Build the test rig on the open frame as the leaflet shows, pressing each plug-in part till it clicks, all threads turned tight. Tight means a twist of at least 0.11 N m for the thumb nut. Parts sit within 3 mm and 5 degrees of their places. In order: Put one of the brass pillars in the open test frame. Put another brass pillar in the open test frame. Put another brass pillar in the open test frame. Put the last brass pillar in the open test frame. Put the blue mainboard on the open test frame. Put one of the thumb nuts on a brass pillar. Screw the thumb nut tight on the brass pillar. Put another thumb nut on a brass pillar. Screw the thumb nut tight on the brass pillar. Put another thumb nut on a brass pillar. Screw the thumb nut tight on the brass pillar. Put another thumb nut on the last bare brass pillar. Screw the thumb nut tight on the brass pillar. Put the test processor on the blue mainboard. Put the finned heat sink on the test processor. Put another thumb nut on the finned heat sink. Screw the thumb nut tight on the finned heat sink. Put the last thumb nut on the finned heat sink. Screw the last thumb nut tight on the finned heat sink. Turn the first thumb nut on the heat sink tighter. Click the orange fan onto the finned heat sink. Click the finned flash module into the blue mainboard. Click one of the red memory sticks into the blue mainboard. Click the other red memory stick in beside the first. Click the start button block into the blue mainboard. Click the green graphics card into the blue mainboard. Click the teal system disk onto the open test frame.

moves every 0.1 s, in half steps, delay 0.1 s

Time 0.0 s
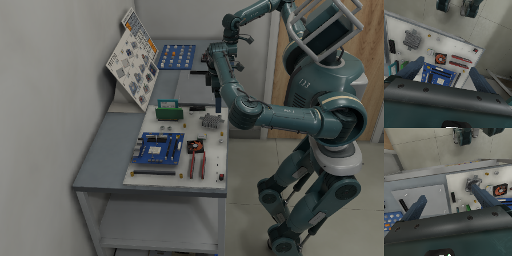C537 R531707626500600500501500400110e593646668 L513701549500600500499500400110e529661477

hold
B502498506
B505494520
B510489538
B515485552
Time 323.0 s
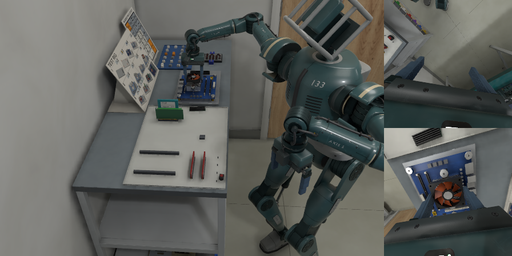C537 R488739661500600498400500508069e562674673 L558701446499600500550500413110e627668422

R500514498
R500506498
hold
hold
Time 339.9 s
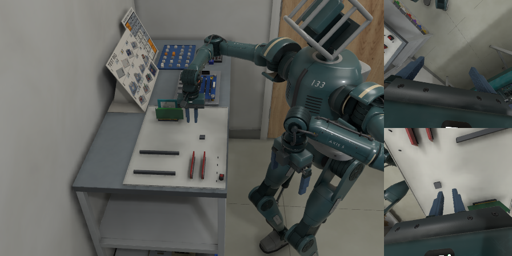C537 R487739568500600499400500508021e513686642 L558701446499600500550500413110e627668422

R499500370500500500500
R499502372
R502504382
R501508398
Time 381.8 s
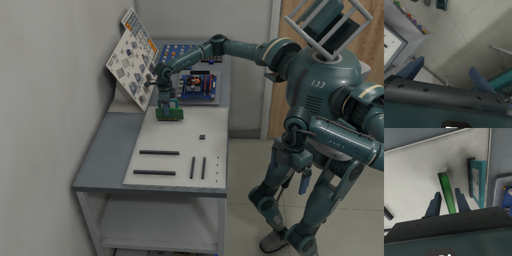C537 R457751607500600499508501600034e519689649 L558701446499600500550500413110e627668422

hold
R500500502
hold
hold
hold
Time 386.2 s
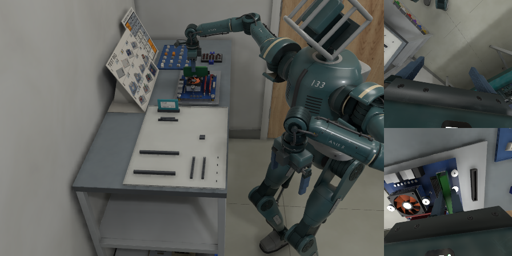C537 R488744690500600499507501600016e559674673 L558701446499600500550500413110e627668422

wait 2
R500502500
R500506500
R500514500
R500520500
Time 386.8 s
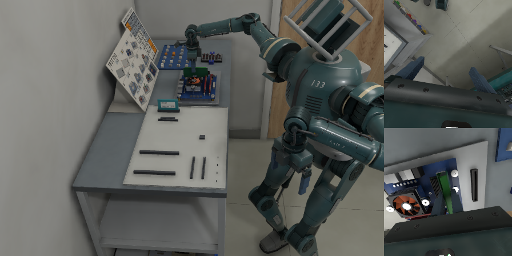C537 R488744690500600499508501600016e559675673 L558701446499600500550500413110e627668422

R500528500
R500534500
R500540500
R500542500
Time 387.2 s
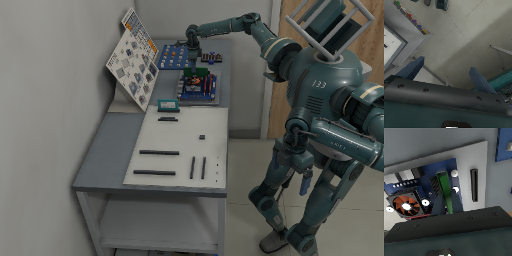C537 R488744690499600499508501600016e559674672 L559701445499600500550501413110e627668422

R500542500
hold
hold
R500530500
R500520500
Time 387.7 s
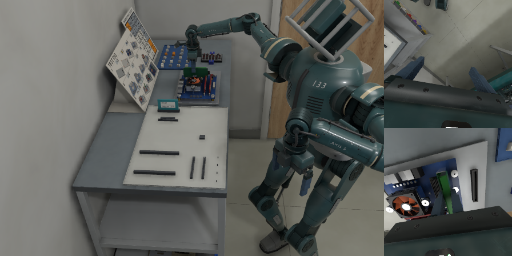C537 R488745690499600499508501600016e558675672 L559701445499600500550501413110e627668422

R500510500
R500500500
R500496500
R500494500
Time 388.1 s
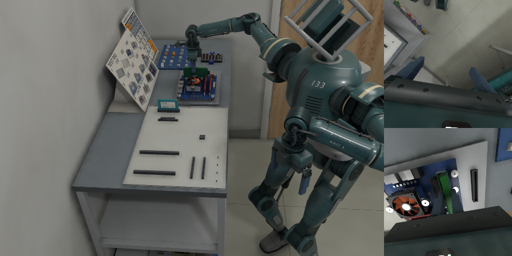C537 R488745690499600499508501600016e559674673 L558701446499600500550500413110e627668422

hold
hold
R500494500500500498511
hold
hold
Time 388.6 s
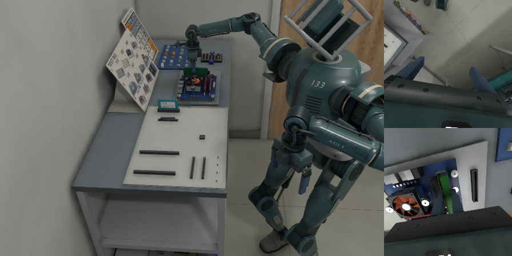C537 R487744690499600499508501600020e559674673 L558701446499600500550500413110e627668422

hold
hold
hold
R500488498
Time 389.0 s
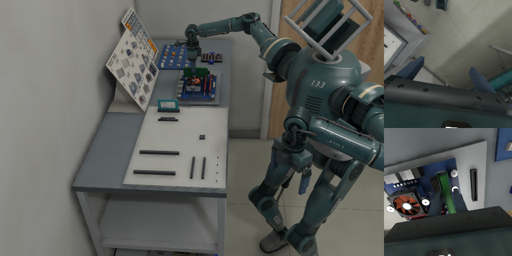C537 R488744690500600499508501600027e559674672 L558701446499600500550500413110e627668422

R500476498
R500464500e504502502
R500462500498500498497e504502500
R496474492e498504500
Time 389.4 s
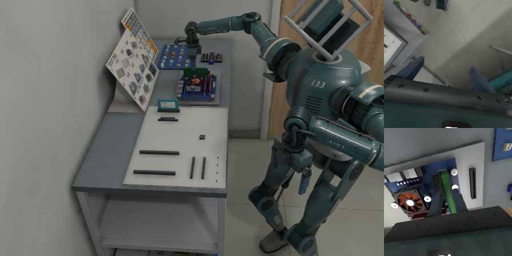C537 R488740689500600499508501600027e560674673 L558701446499600500550500413110e627668422

R491492478500500500500e494502500
R478500457
R469502436
R457500410
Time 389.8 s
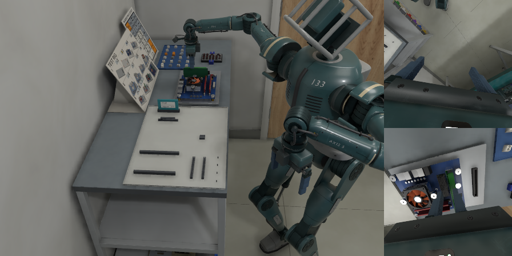C537 R485736685500600498508501600024e559674672 L558701446499600500550500413110e627667422

R448500391
R444500381
R441500377
R441500375
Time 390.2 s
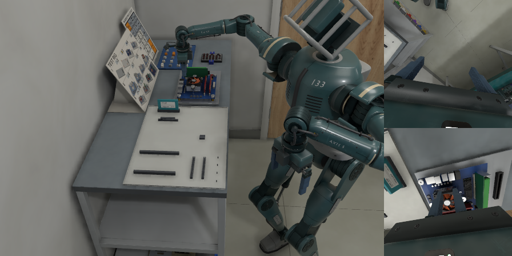C537 R475736663501600499508501600024e549675670 L558701446499600500550500413110e627667421

R441500375500500502500
R446500385
R453502398
R464504420
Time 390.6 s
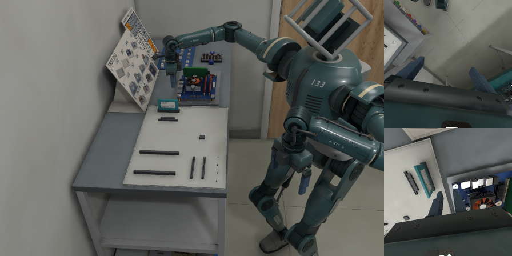C537 R463735637500600499508501600024e534680662 L558701446499600500550500413110e627667422

R473508441
R484514469
R493520486
R498516498
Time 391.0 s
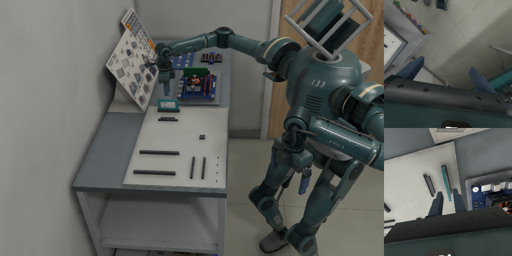C537 R457737624500600499508501600024e525683655 L558701446499600500550500413110e627667422

R500508500
hold
hold
hold
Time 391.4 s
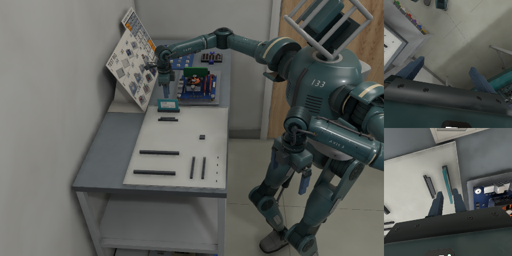C537 R456739624500600499508501600024e525684655 L558701446499600500550500413110e627667421

R500506500
R500514500
R500524500
R500532500
R500538500
